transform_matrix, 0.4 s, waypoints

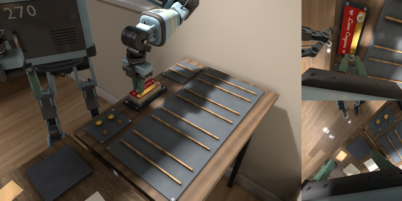R 424 -80 255, 0 0 -100, 0 100 0, 110. L 275 290 82, 0 0 -100, 87 50 0, 19. Base. Camera 976 110 627, -73 24 -64, 32 95 -2
right matrix: -1.000 0.000 0.000 0.424 0.000 1.000 0.000 -0.080 0.000 0.000 -1.000 0.255; gripper: 0.110
left matrix: -0.496 0.868 -0.001 0.275 0.868 0.496 0.004 0.290 0.004 0.001 -1.000 0.082; gripper: 0.019
base: 0.000 0.000 0.000

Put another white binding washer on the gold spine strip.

right matrix: -1.000 0.000 0.000 0.425 0.000 1.000 0.000 -0.080 0.000 0.000 -1.000 0.254
left matrix: -0.497 0.868 -0.002 0.270 0.868 0.497 0.005 0.298 0.005 0.001 -1.000 0.074; gripper: 0.013
